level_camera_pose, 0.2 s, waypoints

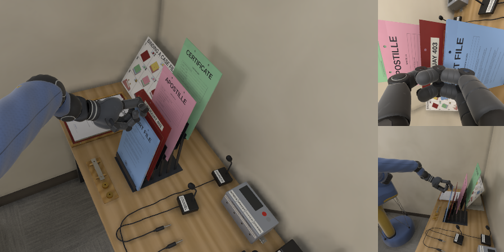R -45 693 647, 73 51 46, -43 86 -27, 0, tips 0 -17 166, 15 -25 119, -15 -25 119. Base. Camera 1014, 13 73 67, 98 -18 0
R489673412573551546457586473000t500500500i500500500m500500500 B500500500

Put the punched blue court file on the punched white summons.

R492676414574549545458587474000
